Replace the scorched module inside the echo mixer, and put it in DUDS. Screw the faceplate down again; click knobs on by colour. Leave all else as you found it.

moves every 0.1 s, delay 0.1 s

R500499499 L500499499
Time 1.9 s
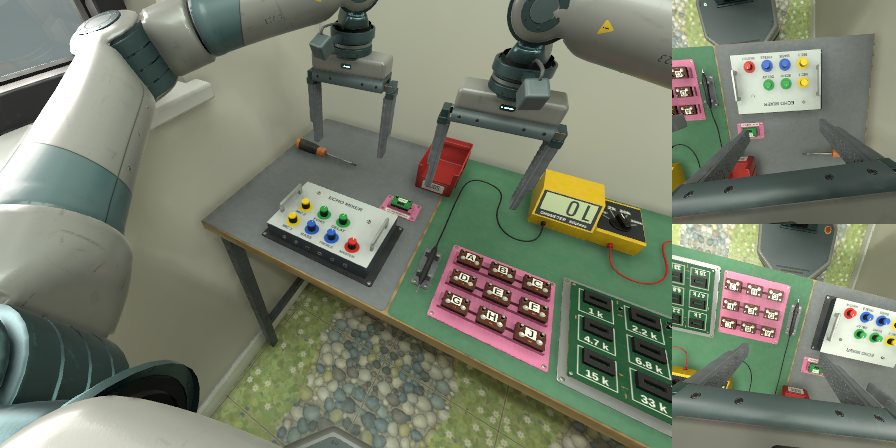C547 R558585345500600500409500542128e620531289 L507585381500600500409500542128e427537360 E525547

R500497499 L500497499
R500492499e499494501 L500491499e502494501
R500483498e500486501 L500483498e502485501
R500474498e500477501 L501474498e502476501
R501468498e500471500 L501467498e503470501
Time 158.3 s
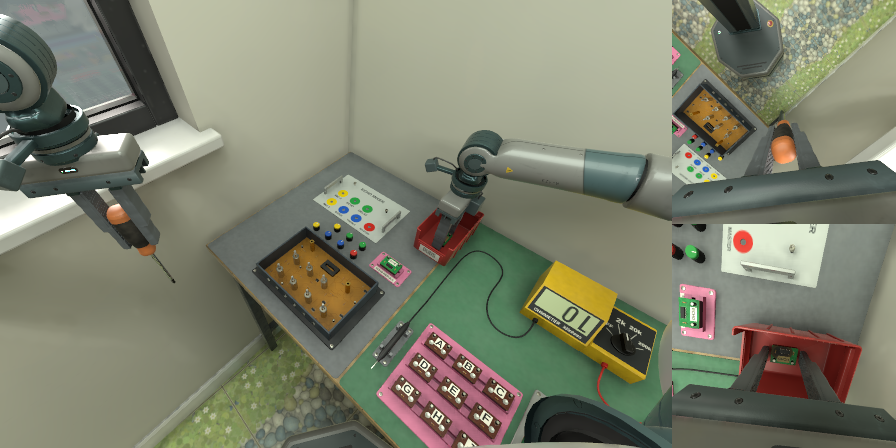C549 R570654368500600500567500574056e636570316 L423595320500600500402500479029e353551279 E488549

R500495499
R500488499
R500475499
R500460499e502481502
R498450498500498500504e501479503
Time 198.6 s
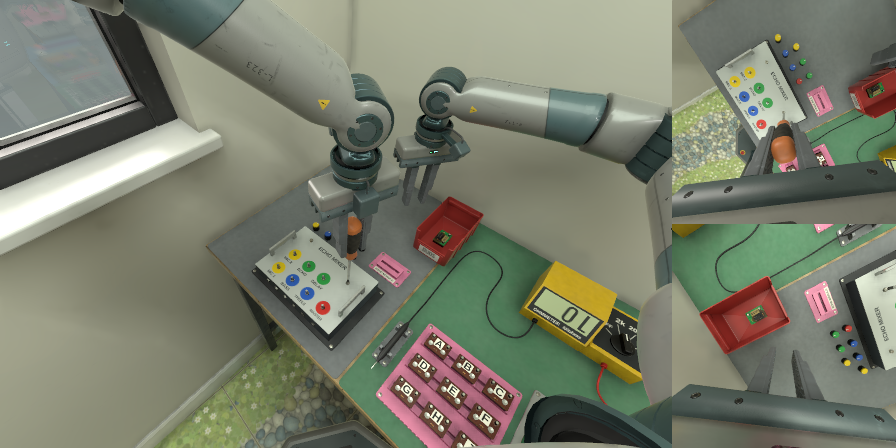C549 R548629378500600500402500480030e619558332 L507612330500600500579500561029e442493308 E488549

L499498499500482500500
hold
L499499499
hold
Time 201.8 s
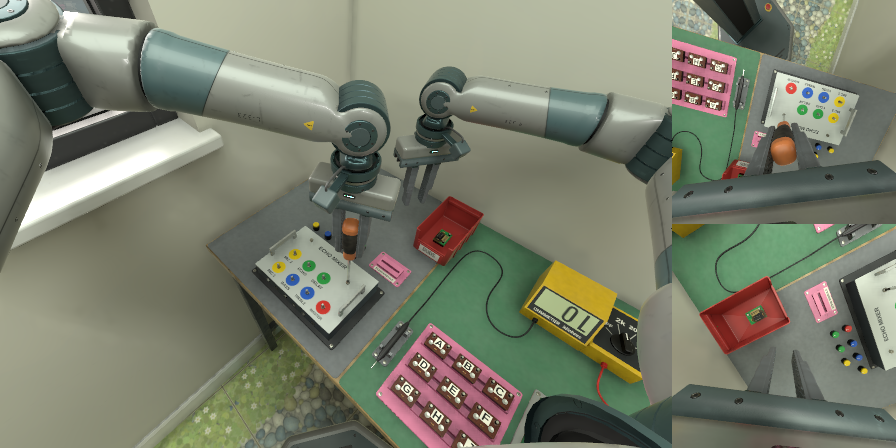C549 R548629378500600500402500480030e619558332 L507614331499600500414499552029e425528322 E488549

L500495499
L500493499501500499500
L500493499501466499500
L500494499501442499500e503489498
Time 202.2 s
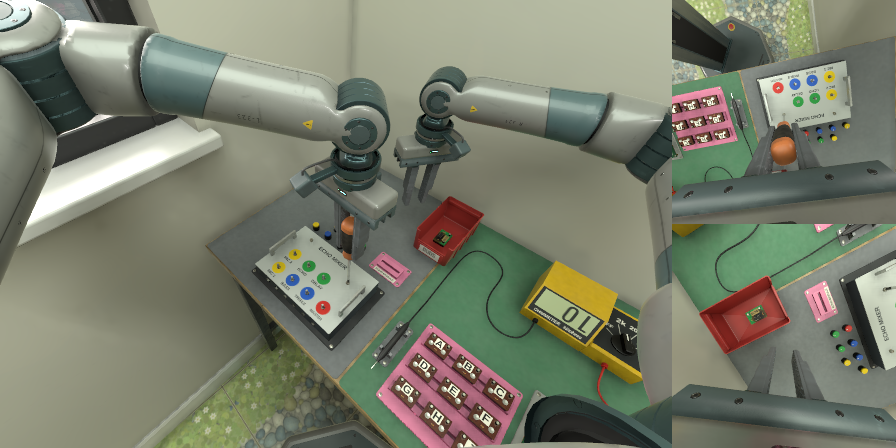C549 R548629378500600500402500480030e619558331 L507613330500600501424500565029e424528322 E488549

L498497498500430500500e503485497
L498498498499425499500
L498499499499423499500
L499499498500422499500e505486497
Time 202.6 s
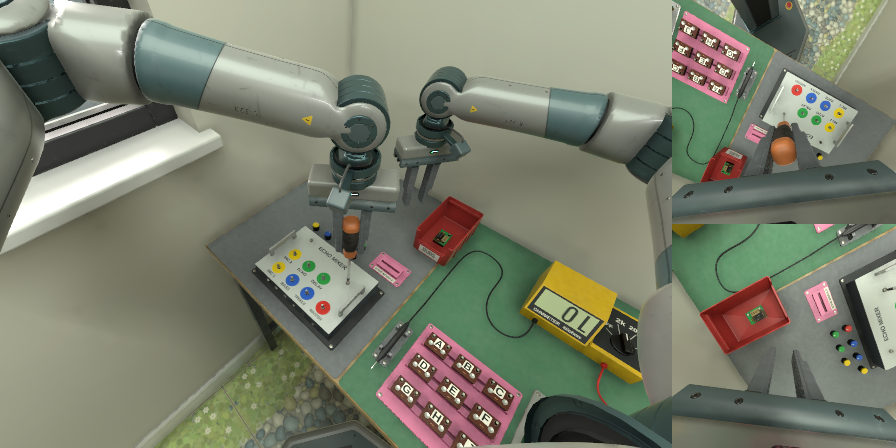C549 R548629378500600500402500480030e619558331 L507613330500600500401500489029e425524321 E488549

L499499499500422500500
L499499498500422500500e508483496
L499499498500422500500
L499499498500422499500e508481494
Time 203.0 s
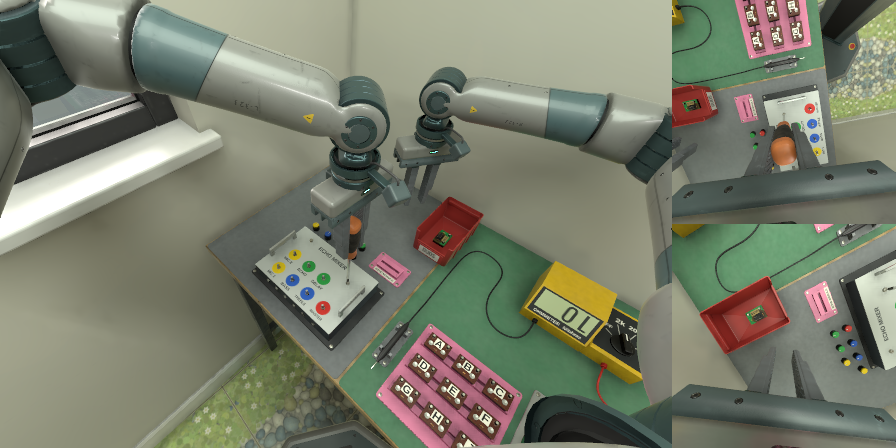C549 R548629378500600500402500480030e619559331 L507613330500600500444500417029e427518319 E488549

L499499498500422499500
L500499498500422499500
L500498498500422500500e512479493
L500498499500422500500
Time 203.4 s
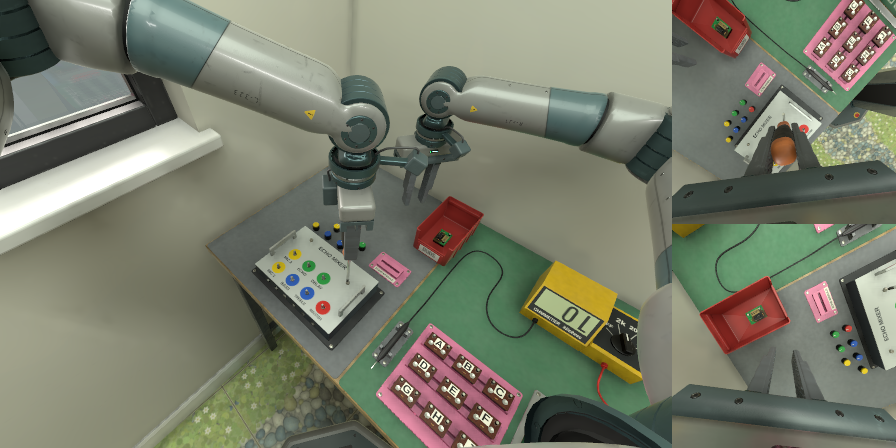C549 R548629378500600500402500480030e619558331 L507613330500600500528500404029e430511317 E488549

L499498499500422500500
L499499499500422500500e517475490
L500499498500422500500
L500499499500422500500
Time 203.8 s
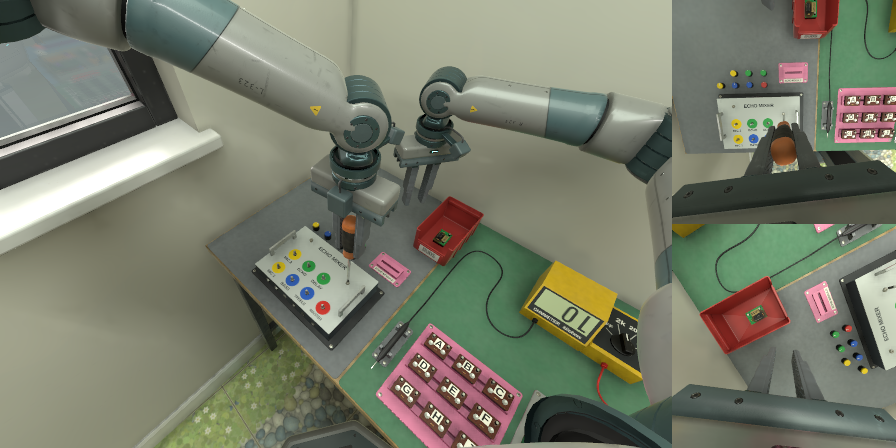C549 R548629378500600500402500480030e619558331 L507613330500600500592500460029e435503314 E488549

L500499499500422500500
L499499499501422500500
L499499499501422500500
L499499499500437500500
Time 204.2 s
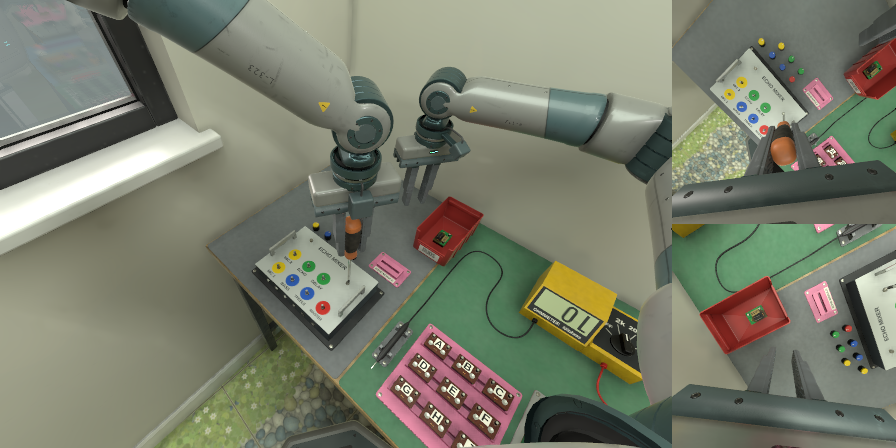C549 R548629378500600500402500480030e619559331 L507613330500600500589500545029e443494309 E488549

L499498499500461500500
L499498499500482500500
L499499499
hold
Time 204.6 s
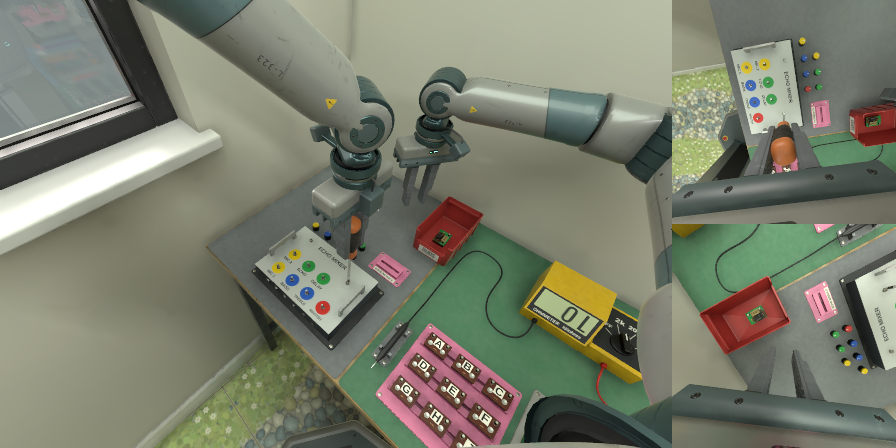C549 R547629378500600500402500480030e619559332 L507613330500600500569500572029e446490307 E488549

hold
L499504499500501500500
L499509499500506500500
L498509500500525499500
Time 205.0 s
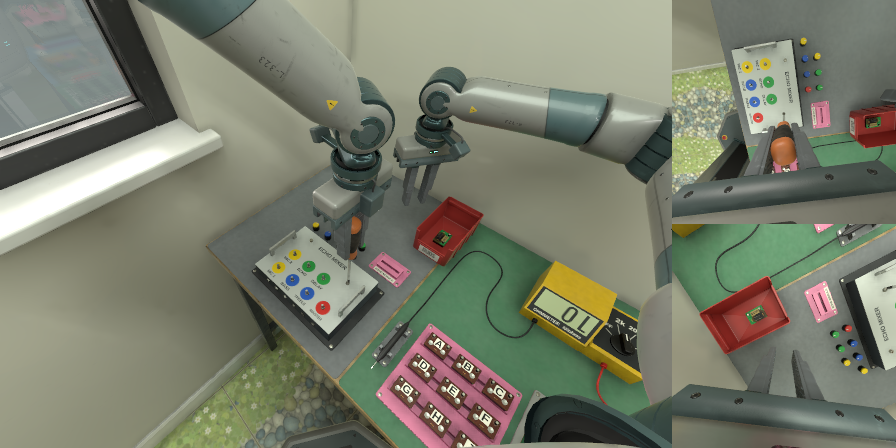C549 R547629378500600500402500480030e619559332 L507614330499600500570500572029e446491307 E488549

L499506499500547499500
L499505499500564499500e476528517
L499505499500573499500e476531518
L499505499499577499500e475533518
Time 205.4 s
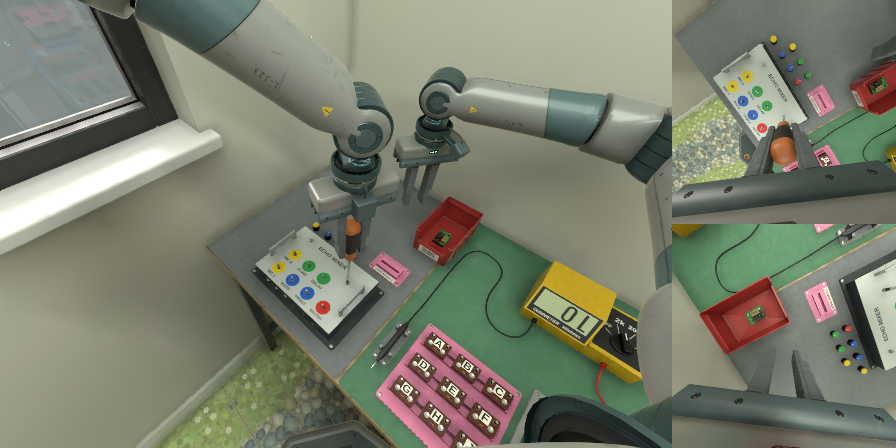C549 R548629378500600500402500480030e619559332 L507615331499600501598500520029e441497311 E488549

L499505499499578499500
L499505499500579499500
L500505499500579499500
L499505499500579499500
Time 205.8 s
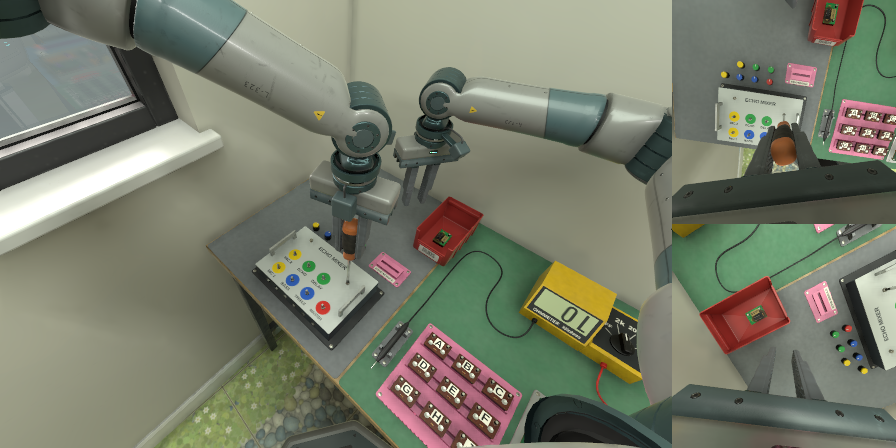C549 R548629378500600500402500480030e619559332 L507615331499600501578501438029e434506316 E488549

L500505499500578499500e485530511
L499505499500578499500e487527509
L499505498500579499500
L499505498500579499500
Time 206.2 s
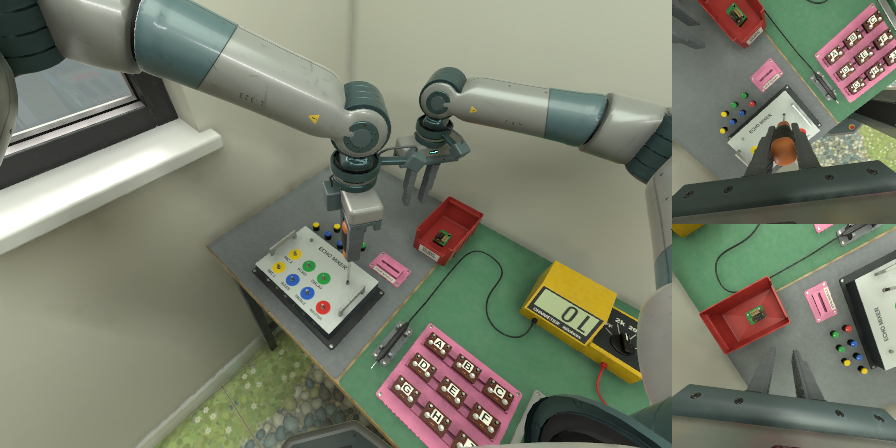C549 R548629378500600500402500480030e619559332 L507615331500600501503501400029e430513318 E488549

L499505499500579500500
L499505499500579500500e491525507
L499505499500579500500e492523506
L499505499500579500500e494523506
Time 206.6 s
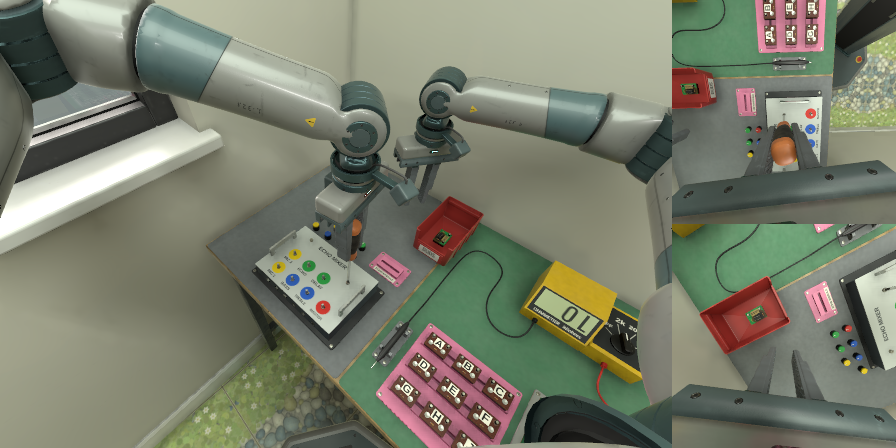C549 R548629378500600500402500480030e619558332 L507615330500600500425500434029e427520320 E488549

L499505499500579500500e493521505
L499505499500577500500e494521505
L499505499500576499500e494520504
L499505499500575500500e495519504
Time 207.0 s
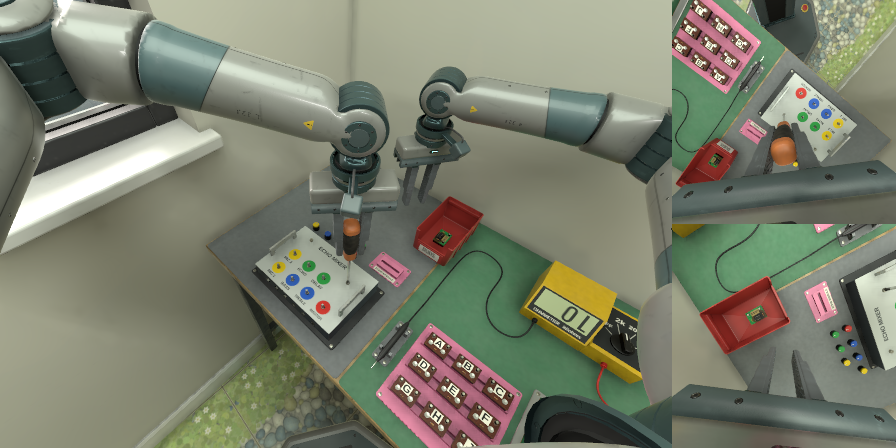C549 R548629378500600500402500480030e619559332 L507615330500600500401500514029e425525321 E488549

L499504499500574499500e494517503
L499500499500557500500e495512502
L499496499500533499500
L499494499500496499500
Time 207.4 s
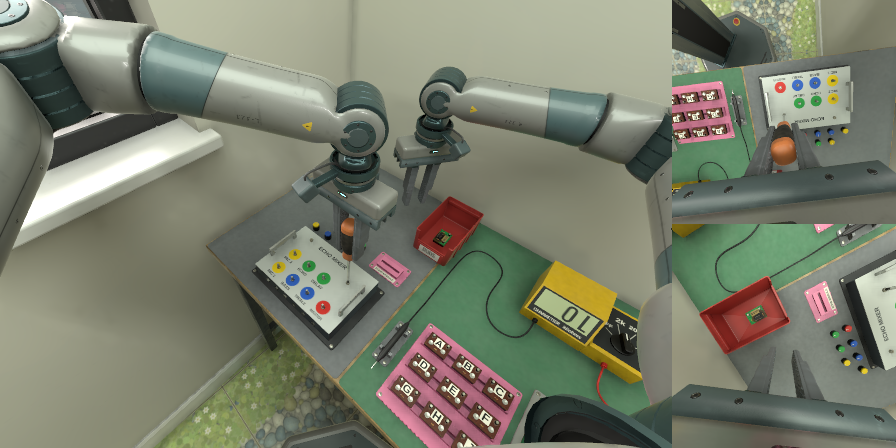C549 R548629378500600500402500480030e619558332 L507615330500600500431500573029e424528322 E488549

L499494498500464499500
L500495498500440500500e504487498
L500497498500429500500e505484497
L500498499500424500500
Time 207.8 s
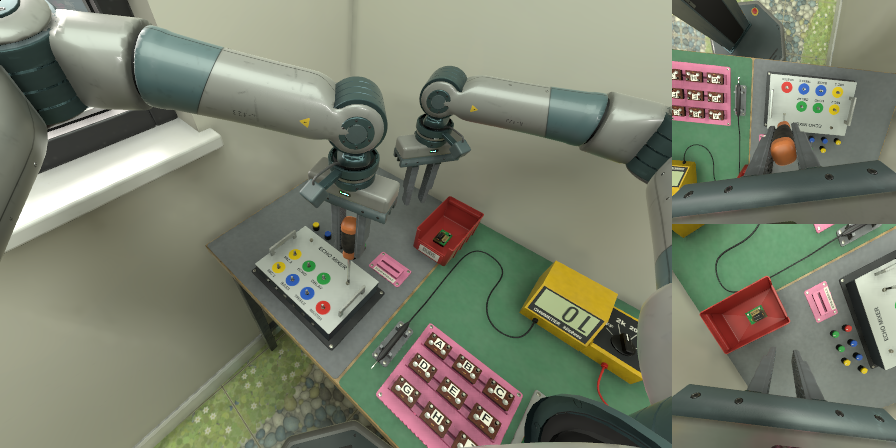C549 R548629378500600500402500480030e619558331 L507613330500600500404500530029e425525321 E488549

L499499499499423500500
L499499499499422500500e506486497
L499499499499422499500
L499499498500422500500
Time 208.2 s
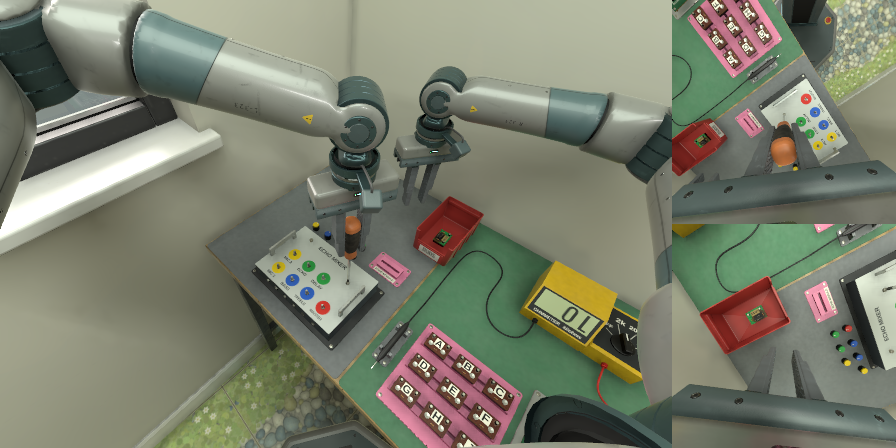C549 R548629378500600500402500480030e619558331 L507614330500600500416500446029e426520320 E488549

L500499498500422500500e508481495
L500499498500422500500
L500499499500422500500
L499499499500422500500e511479493
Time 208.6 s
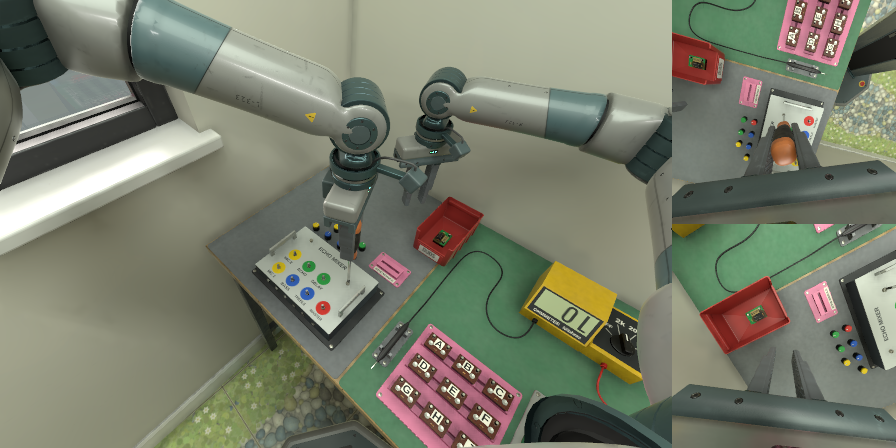C549 R548629378500600500402500480030e619559331 L507614330500600500487500401029e429513318 E488549

L499499499500422500500
L499498499500422500500
L499499499500422500500e516476490
L499498499500422500500
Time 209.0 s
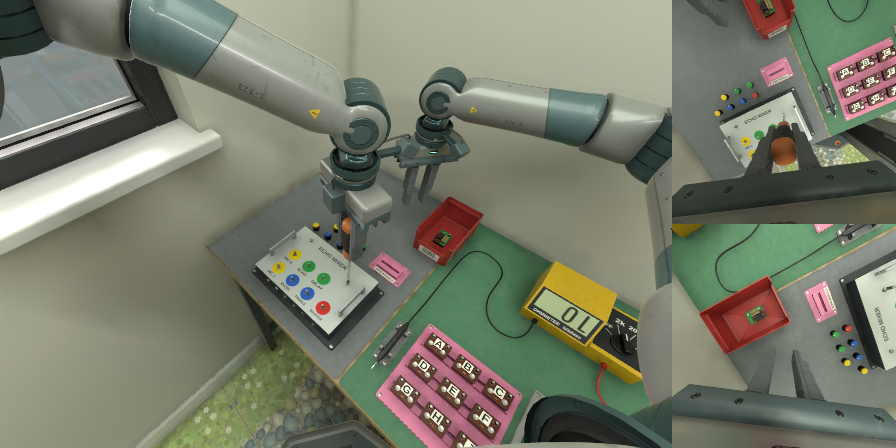C549 R548629378500600500402500480030e619559331 L507614330500600500568500427029e433506315 E488549

L499499499500422500500
L499499499500422500500
L499499499500422500500e525474485
L499499499500422500500
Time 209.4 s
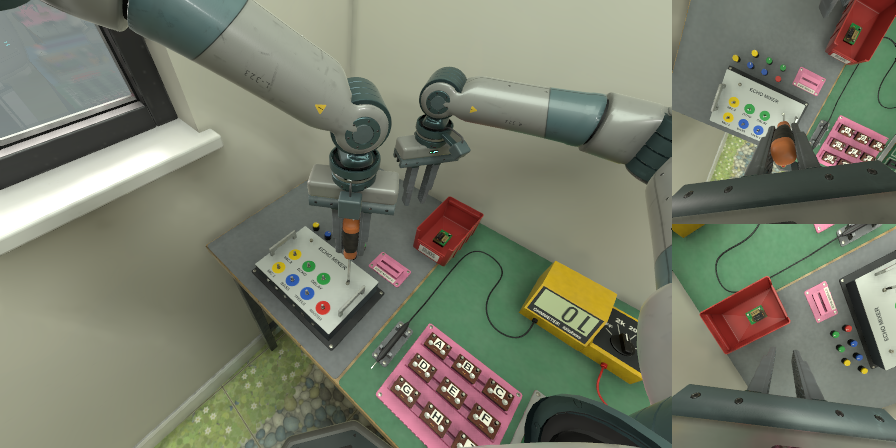C549 R548629378500600500402500480030e619558331 L507614330500600500600500505029e440497311 E488549

L499498499500423500500
L499498499500439500500
L499498499500463500500
hold
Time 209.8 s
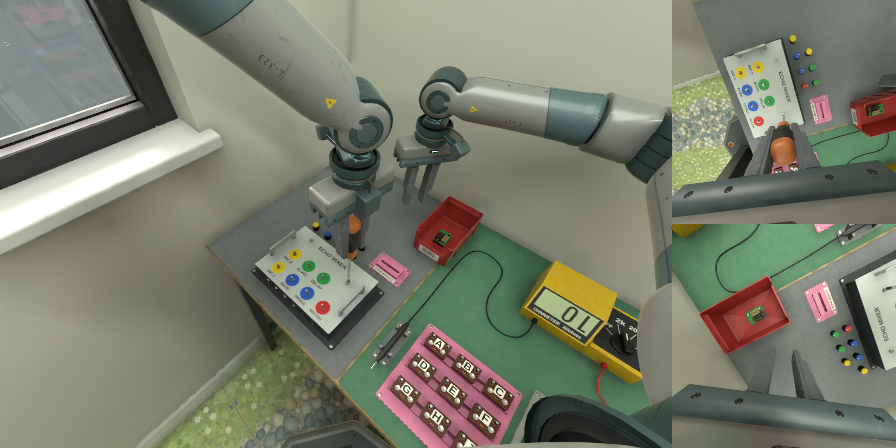C549 R547629378500600500402500480030e619558332 L507613330500600500572500570029e448489306 E488549

hold
hold
hold
L499505499500501500500
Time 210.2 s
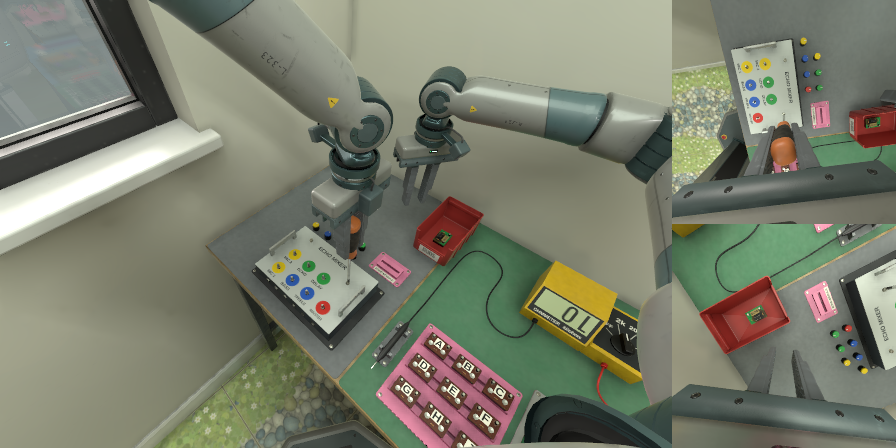C549 R547629378500600500402500480030e619558332 L507613330500600500569500573029e448489305 E488549

L498509498500506500500e494515511
L498509499500525500500e484524517
L499505498500547500500e475530520
L499505499500564500500
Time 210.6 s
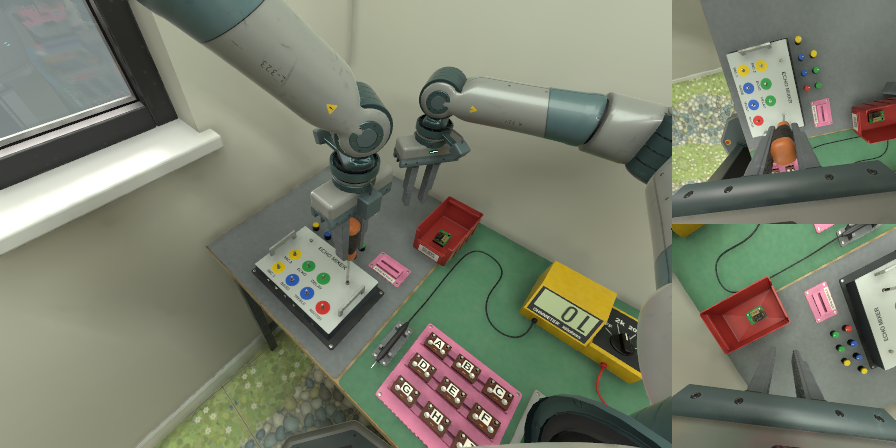C549 R547629378500600500402500480030e619559332 L507615331499600501583500556029e445493309 E488549

L499505499500573500500
L499505499499576500500
L499505499499578499500
L499505499499578499500e479533516
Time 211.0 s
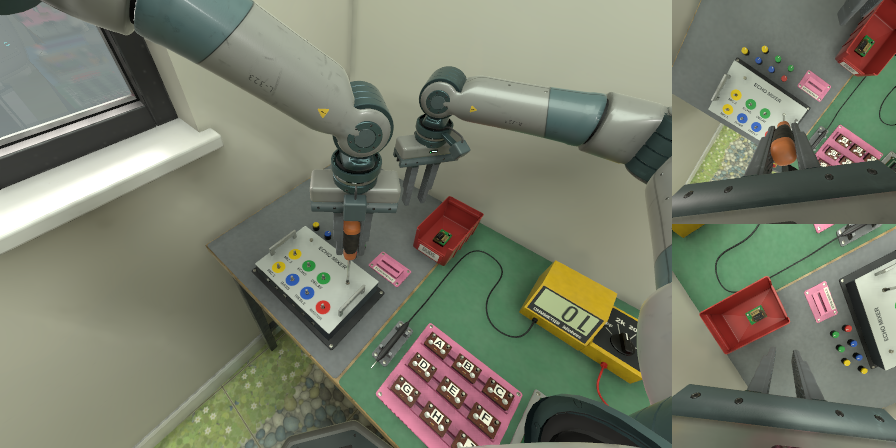C549 R548629378500600500402500480030e619558332 L507615331499600500597501477029e437502314 E488549

L499505498500579499500e482531514
L499505498500579499500e484529512
L499505498500579500500e486529511
L499505499499578500500e487529510
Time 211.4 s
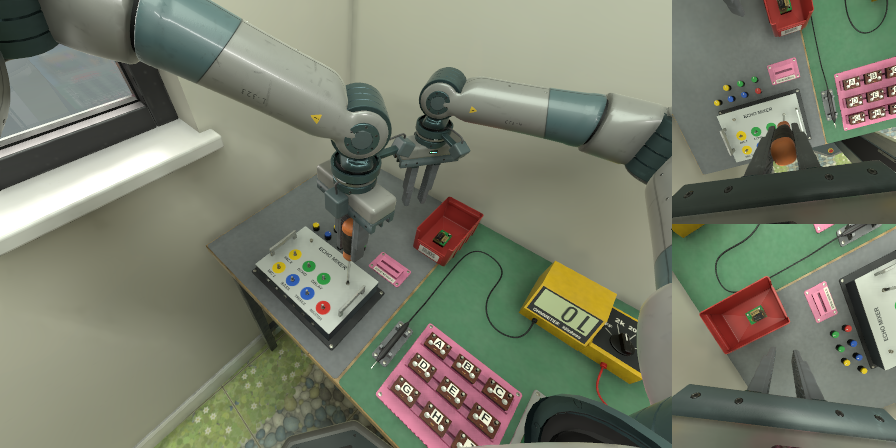C549 R548629378500600500402500480030e619559332 L507615330499600501545501411029e432510317 E488549

L499505499499578500500e487528509
L498505499499578500500e488529509
L498505499500575499500e490525507
L498505499500555499500e493518505
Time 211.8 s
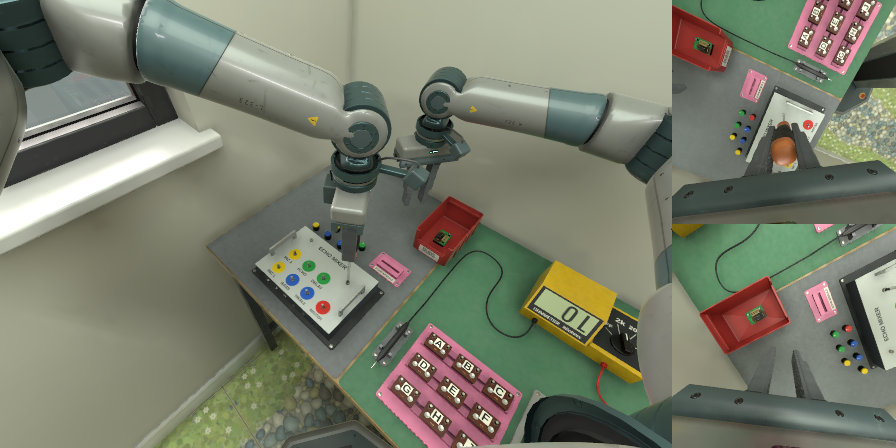C549 R548629378500600500402500480030e619559332 L507615330499600501462500408029e428517319 E488549

Le496514504
L499505499500513500500
hold
hold
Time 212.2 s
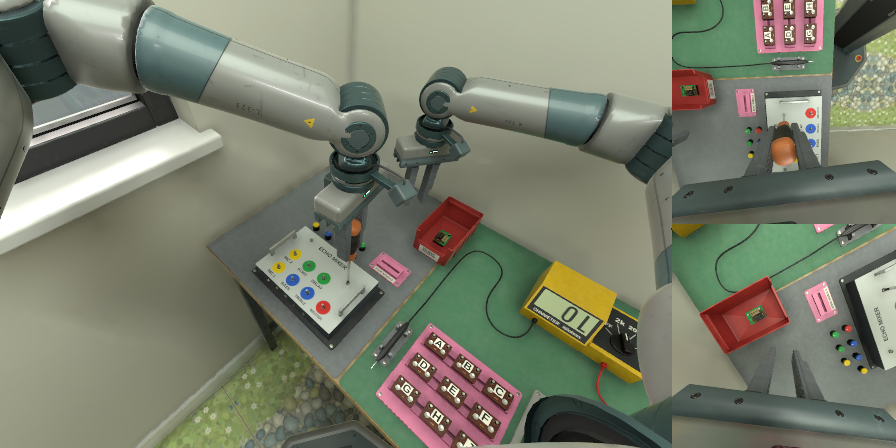C549 R548629378500600500402500480030e619559332 L507615331500600500439500421029e427519320 E488549

hold
L499505499500514500500
L499505499500528500500
L499505499500539500500
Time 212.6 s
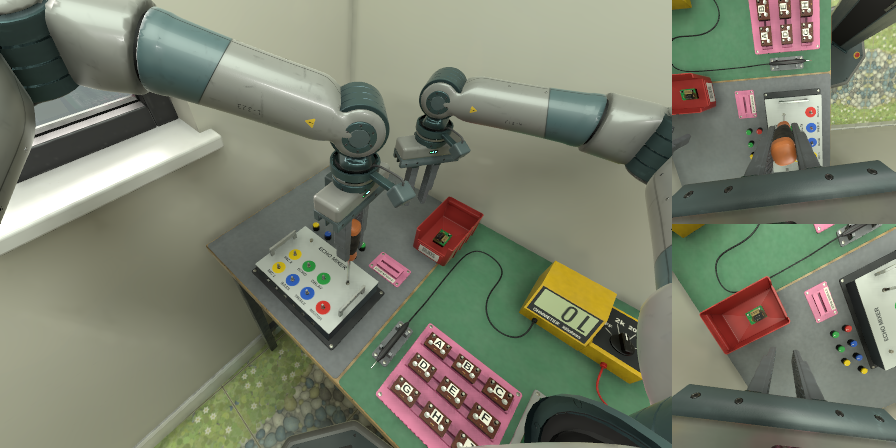C549 R548629378500600500402500480030e619559332 L507615331500600500430500429029e427520320 E488549

L499505499500544500500
L499505499500545500500e497513503
L499505499500546500500e497512503
L499505499500546499500e498513503
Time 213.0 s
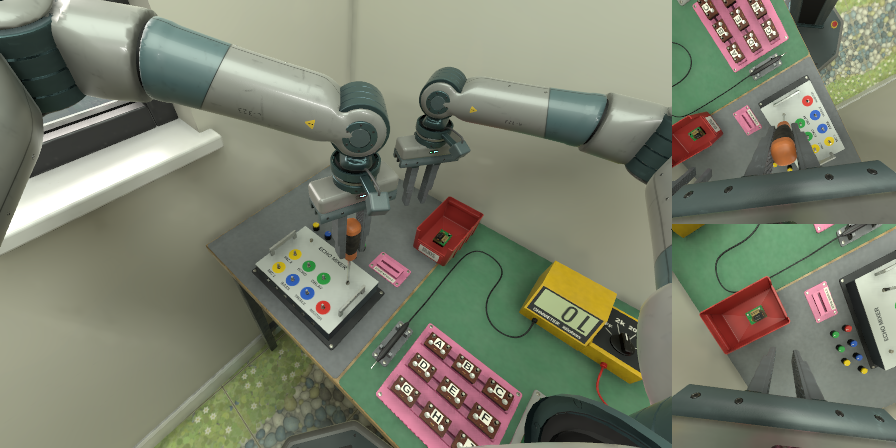C549 R548629378500600500402500480030e619559332 L507615331500600500405500469029e426523321 E488549

L499505499500544499500e497513503
L499505499500533500500
hold
hold
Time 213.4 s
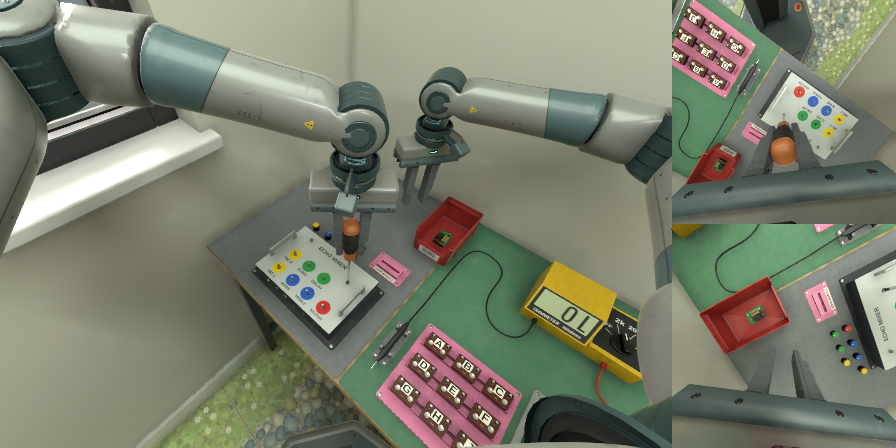C549 R548629378500600500402500480030e619559332 L507615331500600500400500505029e426525321 E488549

L499505498
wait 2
L499505498500500499500
L499505499500498499500
L499502499
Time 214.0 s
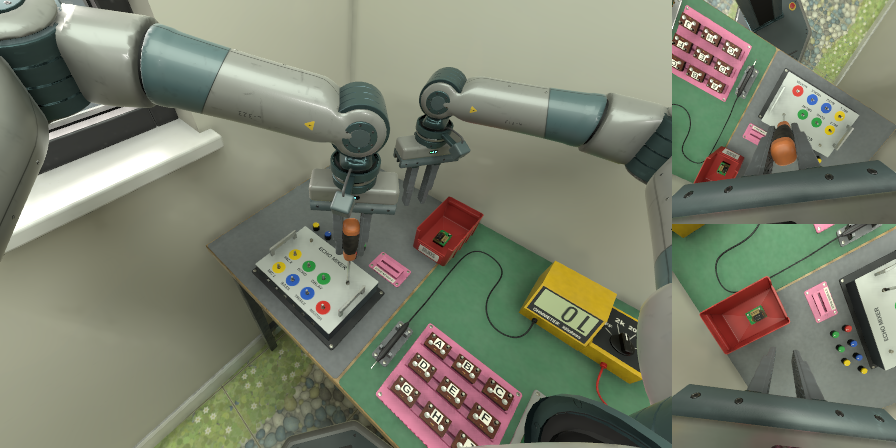C549 R548629378500600500402500480030e619559332 L507615331500600500400500507029e426525322 E488549

L499499499
L499496498
L499493499500498500500
L498492500501491500500
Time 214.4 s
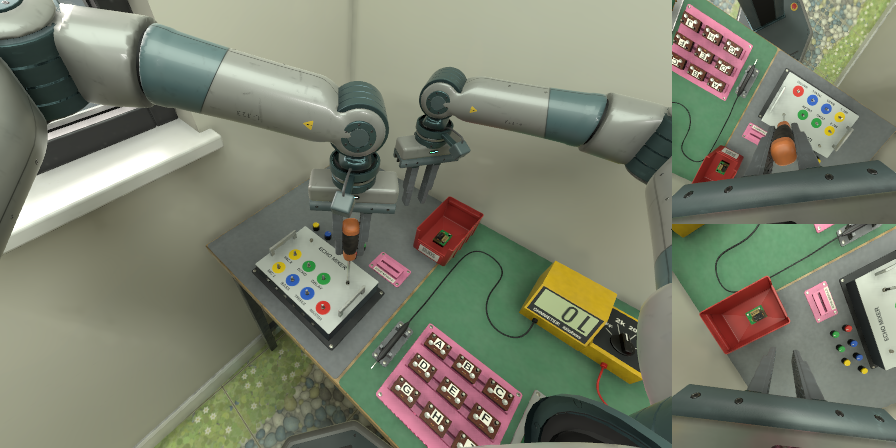C549 R548629378500600500402500480030e619558331 L507615330500600500400500505029e425525321 E488549

L496492502500482500500
L494492505500465500500
L491490509500449500500e495486495
L490489512500437500500e496482494
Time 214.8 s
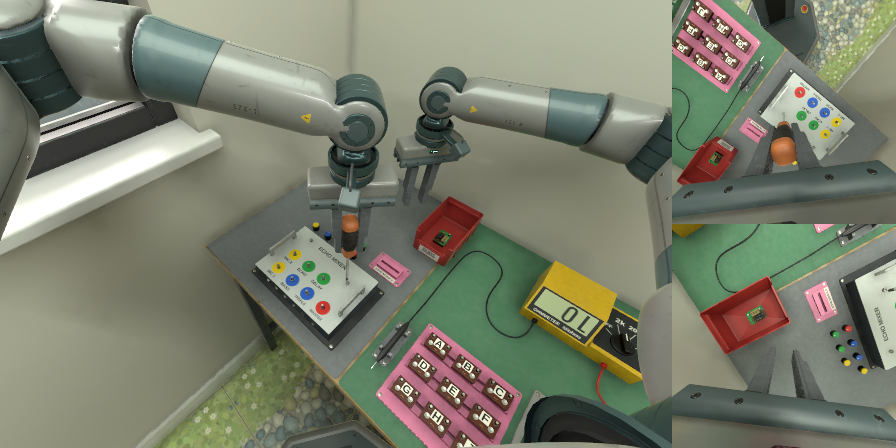C549 R548629378500600500402500480030e619558331 L506612332500600500402500481029e424522320 E488549

L489488513500431500500e497480493
L489488514500428500500e497480493
L488490514501427500500e498481493
L488492515501426500500e499482493
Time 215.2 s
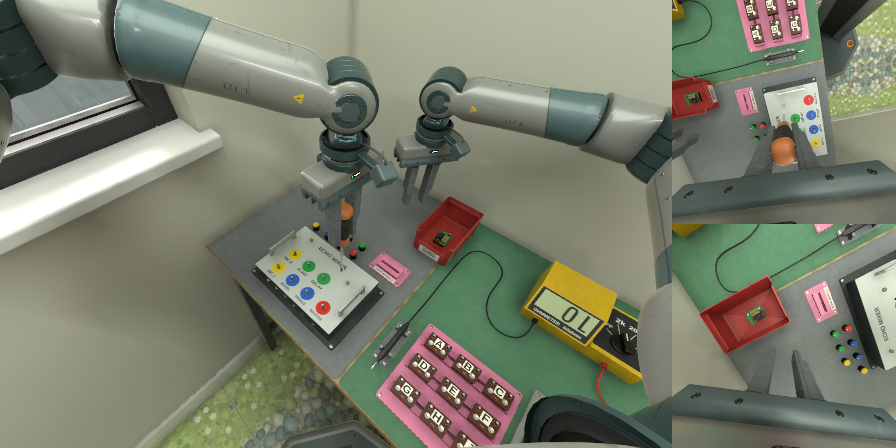C549 R548629378500600500402500480030e619558331 L502609336500600500443499418029e423515318 E488549

L487495515501426500500e500483493
L487497515500426499500e501484493
L487498515501426499500
L487499516501426500500
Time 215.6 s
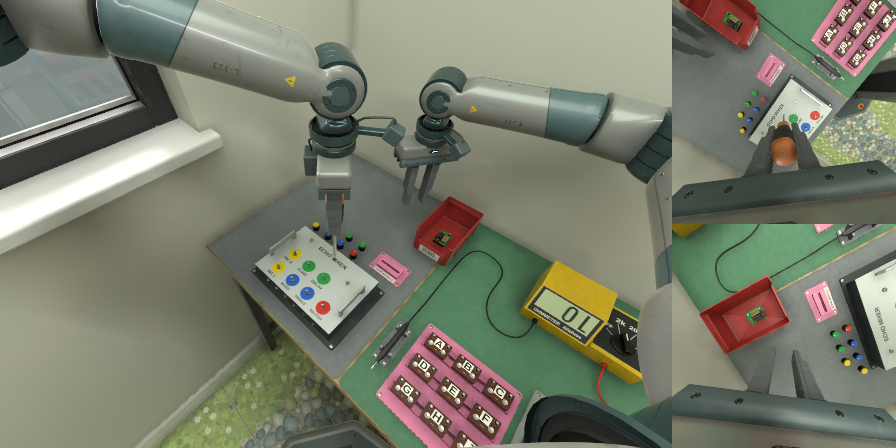C549 R548629378500600500402500480030e619558331 L498607341500600500522500402029e423508315 E488549

L487499516500426500500
L487499516500426500500e508484494
L487499516500427500500e510483494
L487498516501427500500e512482493
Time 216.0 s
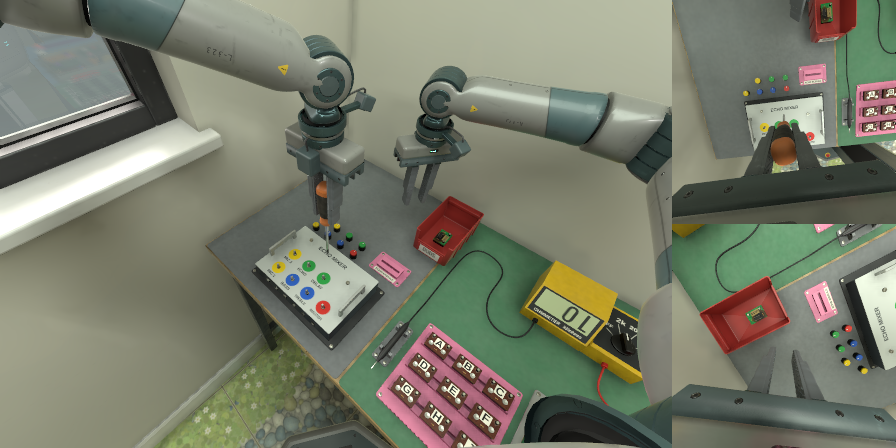C549 R548629378500600500402500480030e619558331 L494608347500600500587500450029e425503313 E488549

L487498515501426500500e513484493
L486499515501426500500e515485493
L486500515500426500500e517486494
L487502515500426500500e520487495
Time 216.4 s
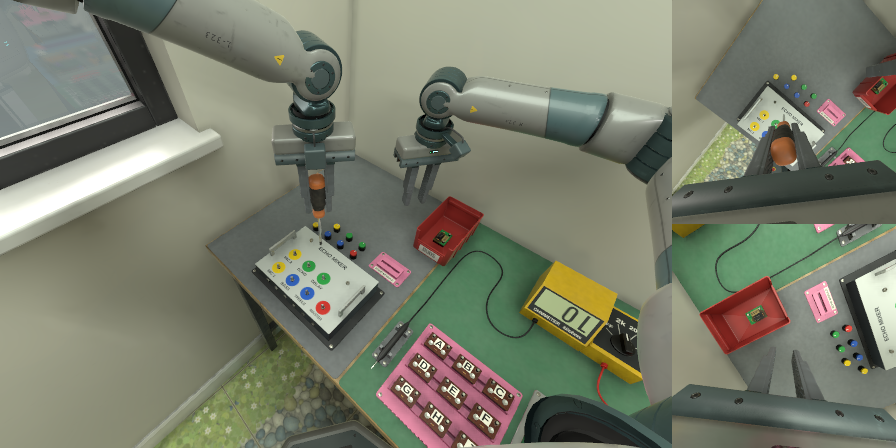C549 R548629378500600500402500480030e619558331 L490608352500600500595500531029e430497310 E488549

L488505514500427500500e522490496
L489508513501428500500e522494498
L490509512501432500500e513502502
L492508509501444500500e502509506
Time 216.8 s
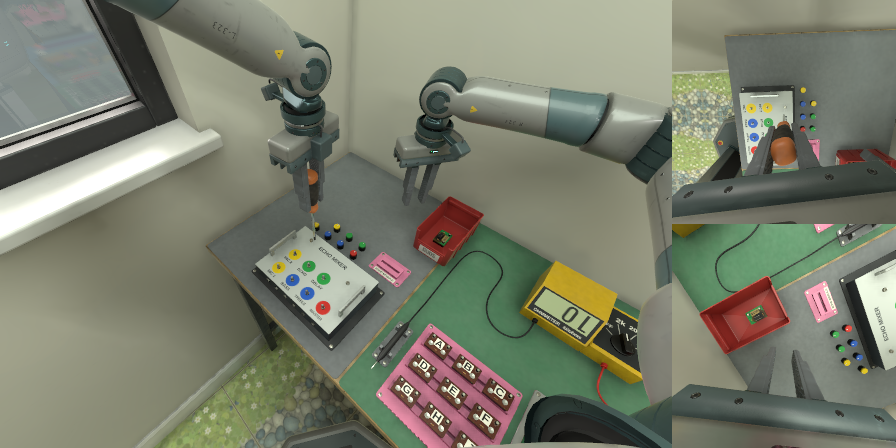C549 R548629378500600500402500480030e619558331 L487610357500600500543500590029e436493309 E488549

L493506506500459500500e497511507
L495503503500476500500
hold
hold
